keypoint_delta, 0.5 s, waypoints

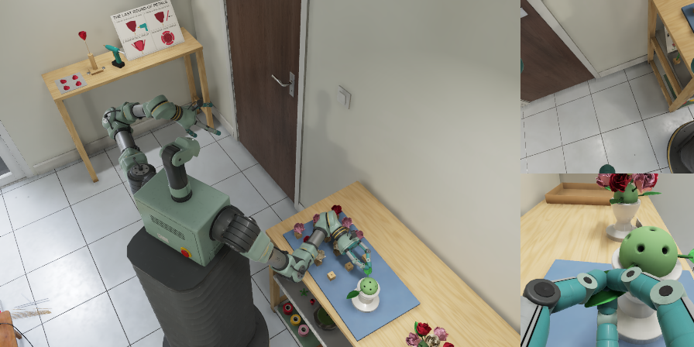R 364 1571 916, 56 19 -81, -77 47 -42, 2, tips 0 -8 146, 7 3 146, -9 5 147. L -261 1216 1379, 63 69 36, 60 -13 -79, 142, tips 0 82 147, 71 -41 147, -71 -41 147. Base. Camera 1708, -3 74 67, 100 4 0

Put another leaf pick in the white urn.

R500506497507495505491505496t500494500i505503500m495503501 L500500500500500500500500500 B500500500
